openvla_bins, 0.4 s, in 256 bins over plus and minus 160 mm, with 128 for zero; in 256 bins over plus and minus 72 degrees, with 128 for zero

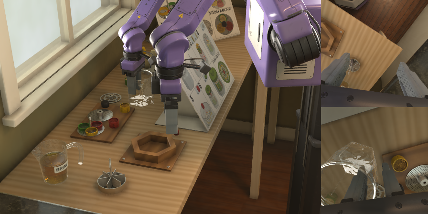R -94 -67 1926, 2 87 49, -39 45 -80, 32. L 25 29 1341, 2 88 48, 4 48 -88, 94. Base. Camera 944, -3 -88 -48

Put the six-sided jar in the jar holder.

128 128 128 128 128 128 0 128 128 128 128 128 128 255 128 128 128
